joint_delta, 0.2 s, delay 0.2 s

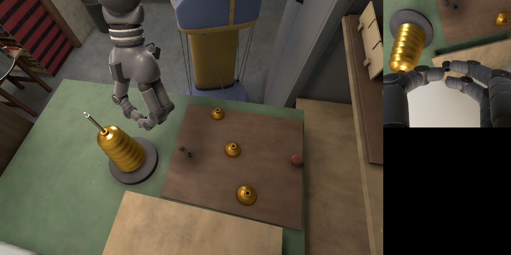R joints 138 39 -121 114 -72 6 102, 792 -247 1210, 45 -8 -89, 49 85 17, 4, tips 0 -16 159, 15 13 160, -15 7 158. Torso joints 653. Base. Camera 1039 -103 1624, -47 -7 -88, 5 99 -10

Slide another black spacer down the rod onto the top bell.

R549571504464517573251496t500504498i500494497m500500500 B500500500
